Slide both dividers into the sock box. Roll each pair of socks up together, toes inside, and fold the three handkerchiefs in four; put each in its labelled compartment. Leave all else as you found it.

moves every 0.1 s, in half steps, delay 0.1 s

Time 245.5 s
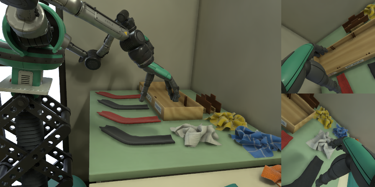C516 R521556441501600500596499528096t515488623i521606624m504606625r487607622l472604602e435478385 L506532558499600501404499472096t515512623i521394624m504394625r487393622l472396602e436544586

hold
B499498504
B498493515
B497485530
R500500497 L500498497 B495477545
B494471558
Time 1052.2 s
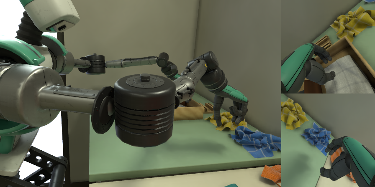C516 R575566417510599503595489528045t515517624i524577625m506577625r490540566l478539559e504531334 L557578513502600501402502480031t515476624i523430625m506430625r490460566l479461559e450542525

L492454497t500502500i500497500m500497500
L480460490t500503500i500497500
L467468481m500498500
L459472475t500503500i500497500m500497500
L457474473t500503500e474486515
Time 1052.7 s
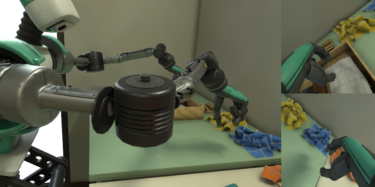C516 R575566417510599503595489528045t515517624i524577625m506577625r490540566l478539559e504531334 L553568510504600501402504480038t515480624i524426625m506426625r490460566l479461559e448540527

L458476476t500503500i500497500m500497500
L459476477
L475484484
L490494493
hold
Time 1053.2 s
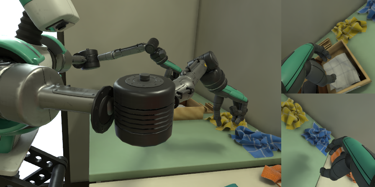C516 R575566417510599503595489528045t515517624i524577625m506577625r490540566l478539559e504531334 L544563505504600501402504480045t515483624i524423625m506423625r490460566l479461559e442537530

L500500500
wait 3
L500498500
hold
L498498499
hold
hold
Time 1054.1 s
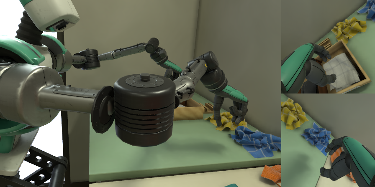C516 R575566417510599503595489528045t515517624i524577625m506577625r490540566l478539559e504531334 L544563505503600500402503480045t515483624i524423625m506423625r490460566l479461559e442537530

hold
R508502499501494498500 L515498483501504496500t500502500i500498500m500498500
R515506496502490497500 L531498468500510493500t500503500
R522510494502488497500 L539498457500512490500t500504500i500497500m500496500
R522510494504488495500 L540498460500512490500m500498500
R522508494502488494500 L538498459501512488500t501504500i500496500m500496500
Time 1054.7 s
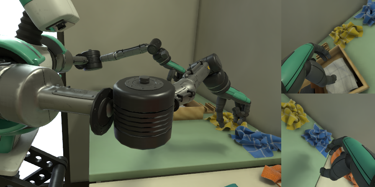C516 R578567416511599505594488533045t515517624i524577625m506577625r490540566l478539559e504532334 L549563500507600500401507485050t514486624i524421625m506421625r490460566l479461559e446538528

R521508495502488494500 L538498459501514488500t501502500i500498500m500498500
R521508495504488495500 L538498459501512488500t500504500i500496500m500496500
R521510495504486495500 L540498460501512488500t500502500i500498500m500498500
R522510494501486496500e500502497 L538498459500512490500t500505500i500495500m500495500e527500483
R521508495501486496500e502500501 L538498459500512490500t500502500i500498500m500498500
